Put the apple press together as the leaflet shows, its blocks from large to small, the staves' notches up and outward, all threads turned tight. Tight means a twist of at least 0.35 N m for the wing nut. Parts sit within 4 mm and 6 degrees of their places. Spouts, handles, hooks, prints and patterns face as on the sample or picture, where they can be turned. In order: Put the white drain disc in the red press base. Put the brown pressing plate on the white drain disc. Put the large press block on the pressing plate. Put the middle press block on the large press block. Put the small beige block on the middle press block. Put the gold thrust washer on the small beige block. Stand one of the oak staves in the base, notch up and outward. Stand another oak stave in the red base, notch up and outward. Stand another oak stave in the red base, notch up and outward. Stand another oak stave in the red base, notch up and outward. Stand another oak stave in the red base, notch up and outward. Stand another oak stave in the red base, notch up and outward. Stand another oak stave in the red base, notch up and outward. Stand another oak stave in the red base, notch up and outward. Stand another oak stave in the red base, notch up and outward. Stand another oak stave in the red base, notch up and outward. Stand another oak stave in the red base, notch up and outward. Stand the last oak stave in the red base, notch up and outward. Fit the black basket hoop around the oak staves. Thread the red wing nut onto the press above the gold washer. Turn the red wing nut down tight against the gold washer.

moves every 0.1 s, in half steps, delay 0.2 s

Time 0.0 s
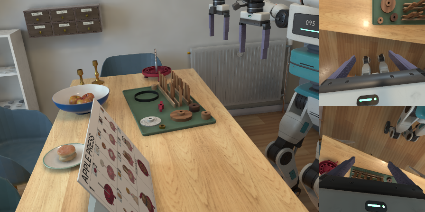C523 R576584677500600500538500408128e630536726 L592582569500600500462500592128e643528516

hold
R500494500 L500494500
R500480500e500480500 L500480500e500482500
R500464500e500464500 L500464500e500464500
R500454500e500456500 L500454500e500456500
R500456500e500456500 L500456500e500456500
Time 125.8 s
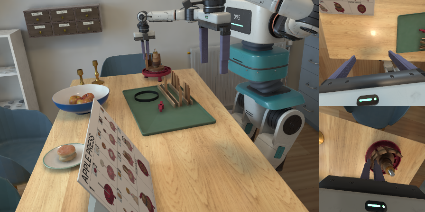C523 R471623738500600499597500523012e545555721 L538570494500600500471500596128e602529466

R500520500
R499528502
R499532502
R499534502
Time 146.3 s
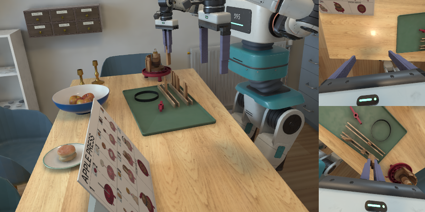C523 R504598673500600499434501575012e553548726 L538570494500600500470500596128e603529466

R449500615502566501500
R449500615502566501500
R449506615503564500500
R450518610503562500500
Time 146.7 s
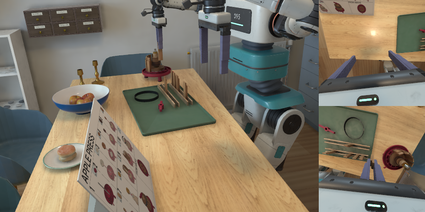C523 R494597699500600499479501598012e561546728 L538570494500600500470500596128e603529466

R455546594502554501500
R463574575503544502500
R478590541503524502500
R491594511502508501500
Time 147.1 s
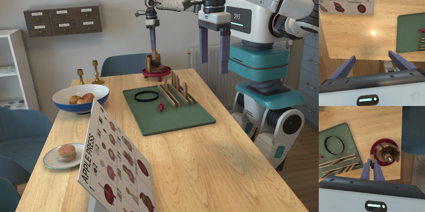C523 R485602719501600498518501598012e559547728 L538570494500600500471500596128e603529466

R498574499
R500546497
R500520497
hold
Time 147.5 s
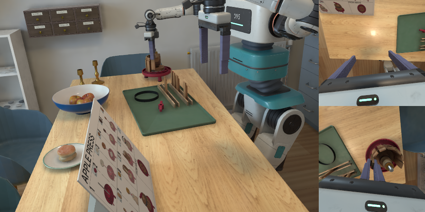C523 R483621725500600500530500596012e558548727 L538570494500600500470500596128e603529466

hold
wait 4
R498506499
R497512500501498498500
R499518502
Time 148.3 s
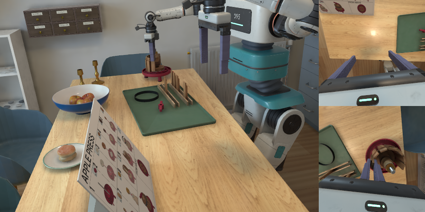C523 R483623725500600500529500596012e558548727 L538570494500600500471500596128e603529466

R500520500
R500522500
R500518500
R500510500
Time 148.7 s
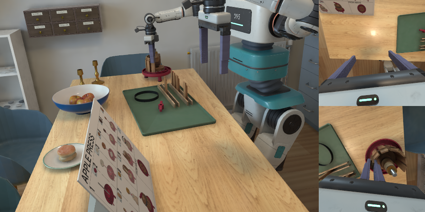C523 R482626725501600500528500596012e556549727 L538570494500600500471500596128e603529466

hold
hold
R500502500500500500511
hold
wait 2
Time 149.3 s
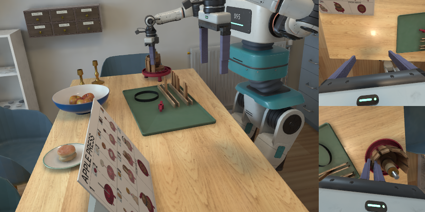C523 R482628725500600500528500596012e556549727 L538570494500600500471500596128e603529466

hold
hold
hold
hold
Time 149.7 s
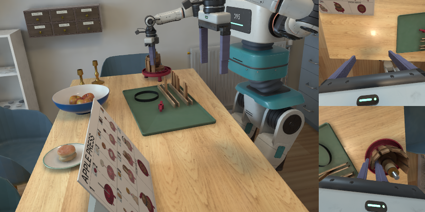C523 R482629725500600500528500596023e556549727 L538570494500600500470500596128e603529466

hold
hold
hold
hold
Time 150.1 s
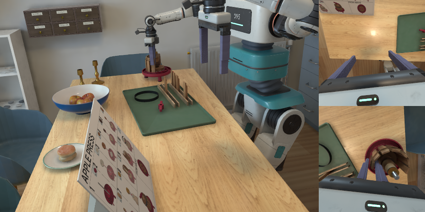C523 R482629725500600500528500596023e556549727 L538570494500600500470500596128e603529466

hold
hold
hold
R500484500
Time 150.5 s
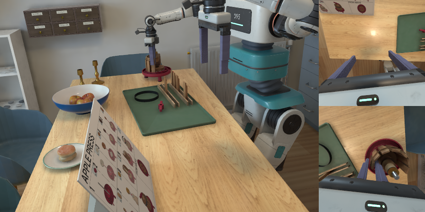C523 R482628725500600500528500596023e556549727 L538570494500600500471500596128e603529466

R500466500
R500434500
R501412493500494500500
R510422457500464500500
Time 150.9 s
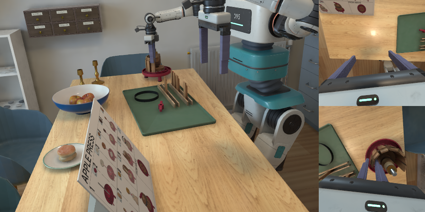C523 R482623724500600500528500596023e557549727 L538570494500600500470500596128e603529466

R521448420500434500503
R526480401500416500500
R527504397498410499500
R528520392498410499500
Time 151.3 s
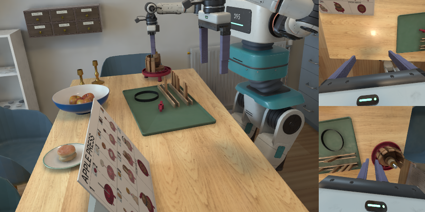C523 R484609716500600500503500600023e559547728 L538570494500600500470500596128e603529466

R526528391498410499500
R528530392500410497500
R528528392498410499500
R528530392498410499500
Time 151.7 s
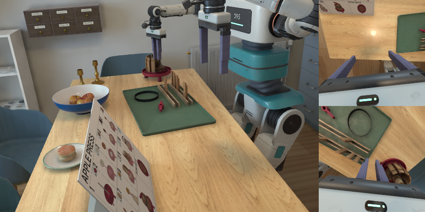C523 R491613690500600501433499574026e557548727 L538570494500600500470500596128e603529466

R526530394498412499500e453520476
R525532403498418499500e452516473
R520530415498428499500
R515528441498448499500
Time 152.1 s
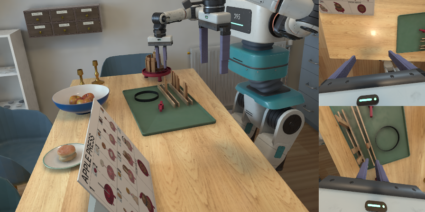C523 R496619667500600501401500516026e548553723 L538570494500600500470500596128e603529466

R508522466498470499500
R504512485498488499500
hold
R500500500
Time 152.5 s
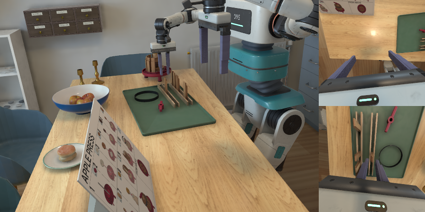C523 R499625656501600500401501483026e541556718 L538570494500600500471500596128e602529466

hold
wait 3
R500512500
R502524501500500503500
R501540498
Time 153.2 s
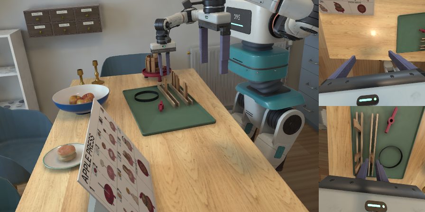C523 R499625655501600500402501482026e540556718 L538570494500600500471500596128e602529466

R501550498
R501546498500502500500
R500532500
R500514500
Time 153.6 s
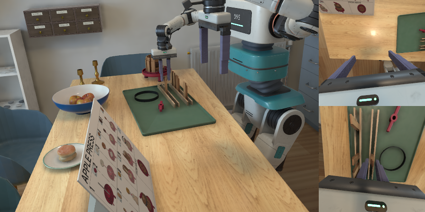C523 R500634655500600500402500482026e541558718 L538570494500600500470500596128e602529466

hold
hold
R500500500500500500474
hold
hold
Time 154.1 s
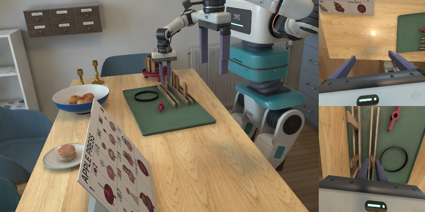C523 R500637655500600500401500483026e541560717 L538570494500600500470500596128e602529466

hold
hold
hold
R500486500
R500468500
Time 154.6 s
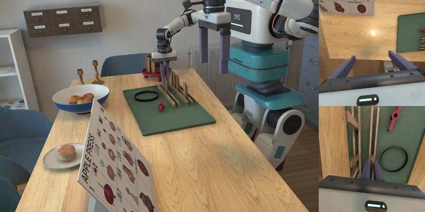C523 R500637655500600500401500483012e541560717 L538570494500600500470500596128e602529466

R500442503499502502500
R503420512500508500500
R510414546501526498500
R516422578501546498500
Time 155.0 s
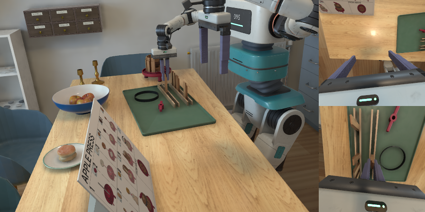C523 R500630655499600500401499484012e541558718 L538570494500600500470500596128e602529466

R516436601500560500500
R511450610500566500500
R502460615500570500500
R492464618501572498500
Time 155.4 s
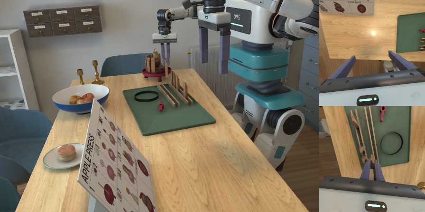C523 R502615667499600500400499508012e553550726 L538570494500600500471500596128e602529466

R484468619501574498500
R476470616500574500500
R465476614502572501500e508504503
R458490609503570500500
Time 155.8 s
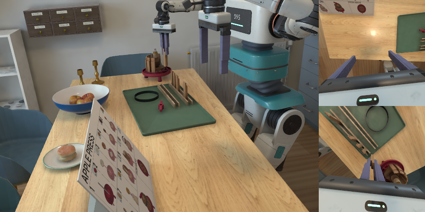C523 R501605696500600500423500564012e568544730 L538570494500600500470500596128e603529466

R457522595503562500500
R461556576503550500500
R474580543502528501500
R489588514
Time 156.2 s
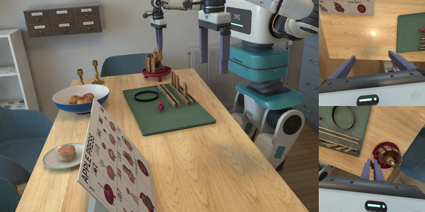C523 R494604719501600499465501594012e567545730 L538570494500600500470500596128e603529466

R498570499
R500542497502498501500
R501520498
hold
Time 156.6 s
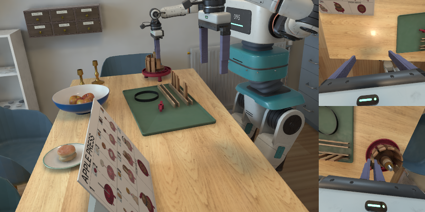C523 R491620725500600500477500597012e565546730 L538570494500600500470500596128e603529466

R500500500
hold
hold
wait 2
R500506500
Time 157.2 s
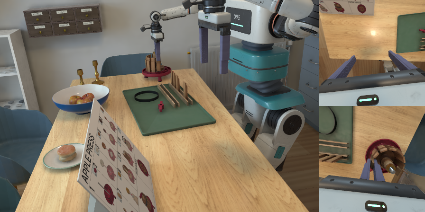C523 R491623724500600500477500597012e565546730 L538570494500600500471500596128e602529466

R498512499
R500518500501502498500
R500520500
R499522502500500500500
R499518502
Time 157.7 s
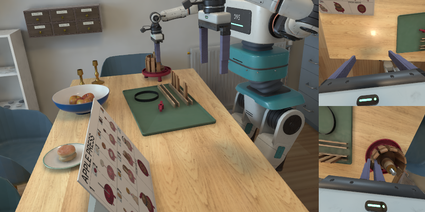C523 R490624724500600500477500597012e564546729 L538570494500600500471500596128e602529466

R500510500
hold
hold
hold
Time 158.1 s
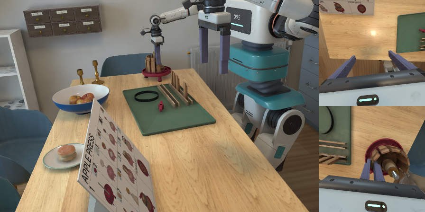C523 R491628724501600500477500597012e564547729 L538570494500600500471500596128e602529466

R499502502500500500511
hold
hold
hold
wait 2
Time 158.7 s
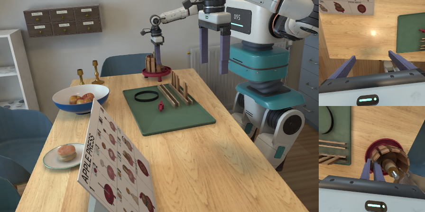C523 R491628724501600500477500597012e564547729 L538570493500600500470500596128e602529466

hold
hold
hold
hold
hold
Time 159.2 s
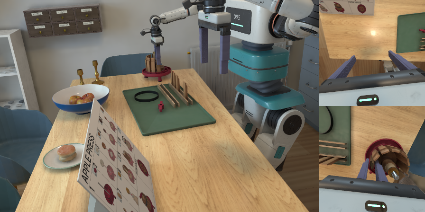C523 R490629725501600500477500597023e564547729 L538570494500600500470500596128e602529466

R500486500
R500468500
R498442499
R502422494500496500500
R514422473500472500500
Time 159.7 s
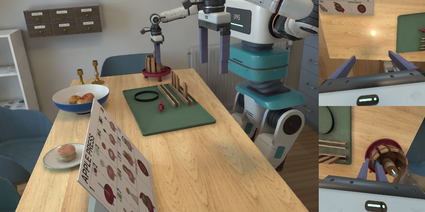C523 R490625725501600500477500597023e564546729 L538570494500600500470500596128e602529466

R528440448500444500503
R534476430500426500500
R537506423498418499500
R540526419498416499500e510502503
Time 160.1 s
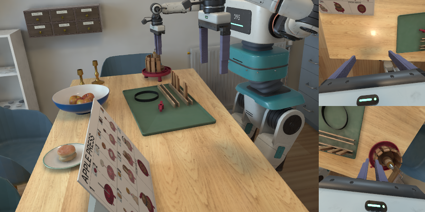C523 R493610719500600501457499590023e567544730 L538570494500600500471500596128e602529466

R540534419498416499500
R540536419498416499500
R540538419498418499500
R535538426498424499500
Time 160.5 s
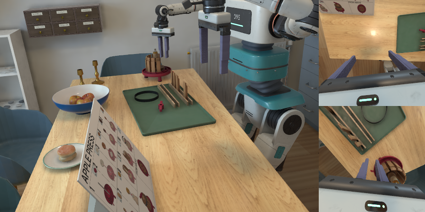C523 R501614701499600501412499548026e571544731 L538570494500600500471500596128e602529466

R530536438498434499500
R520530457498454499500
R511524476498474499500
R506512489
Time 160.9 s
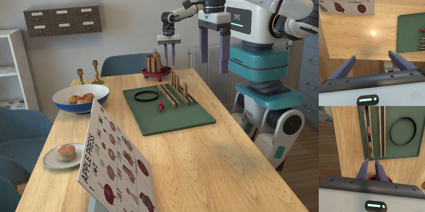C523 R509622686500600500400500492026e568544730 L538570494500600500471500596128e602529466

R502504497500498500500
hold
hold
hold
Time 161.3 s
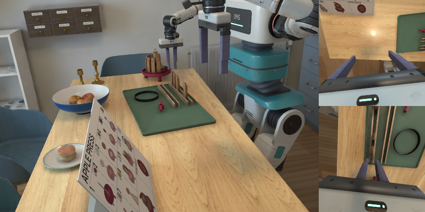C523 R511625682500600500402500480026e567545730 L538570494500600500471500596128e602529466

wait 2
R499510502
R499524502
R500540500
R502550501
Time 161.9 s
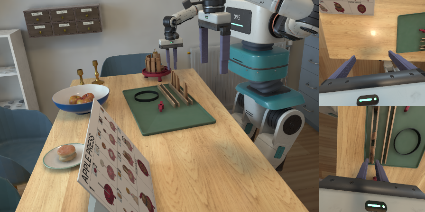C523 R510627682500600500402500481026e567545730 L538570494500600500470500596128e602529466

R500544503
R499530502
R500514500
hold
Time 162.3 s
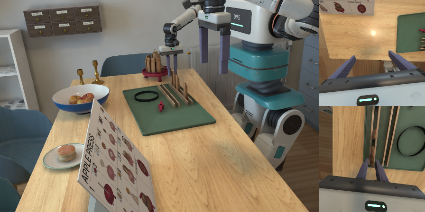C523 R511636683500600500402500481026e565546730 L538570494500600500470500596128e602529466

hold
R500500500500500500474
hold
hold
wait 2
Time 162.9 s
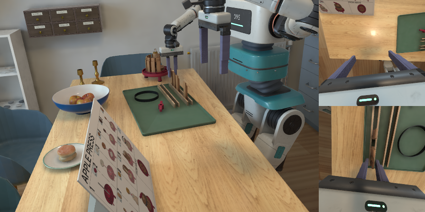C523 R511637683500600500402500481026e564546729 L538570494500600500470500596128e602529466

hold
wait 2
R500484500
R499464502
R502434507500504500500
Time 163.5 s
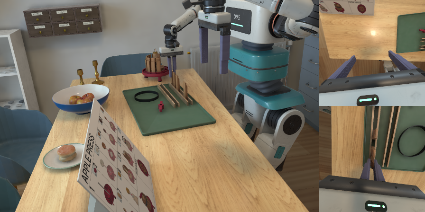C523 R511637683500600500402500481012e564546729 L538570494500600500471500596128e602529466

R504412521500512500500
R509414557500532500500e561480512
R511430594498552499500e575480510
R499450616498568499500e564484506
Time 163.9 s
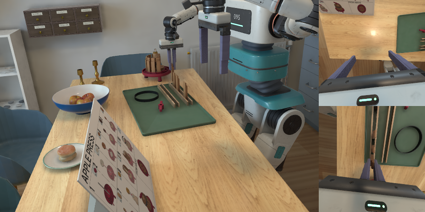C523 R511624685500600500401500485012e569543731 L538570494500600500470500596128e602529466

R480466624500574500500e534488501
R457484621503576500500e497502500
R442498612503576500500
R438528586503562500500
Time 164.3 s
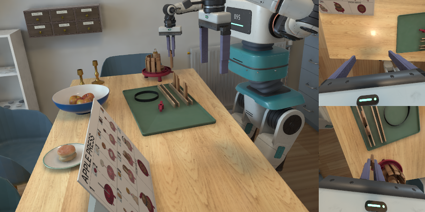C523 R510612708500600499405500531012e582540732 L538570494500600500471500596128e602529466

R448554558502544501500
R470556530503522502500
R488542509
R497524500
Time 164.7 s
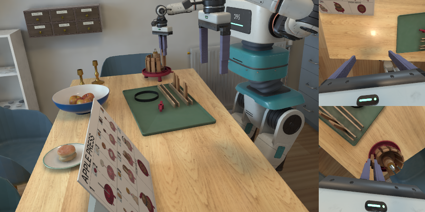C523 R499617727500600499429501571012e573543731 L538570494500600500470500596128e603529466

hold
hold
hold
hold
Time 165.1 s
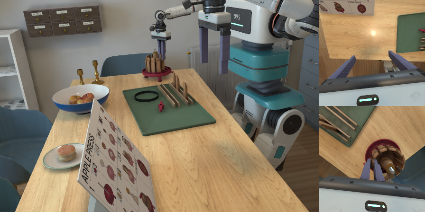C523 R497623728499600500431500573012e572543731 L538570494500600500470500596128e603529466

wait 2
R501506498
R502512497501502498500
R501518498
R500520500
R500526500
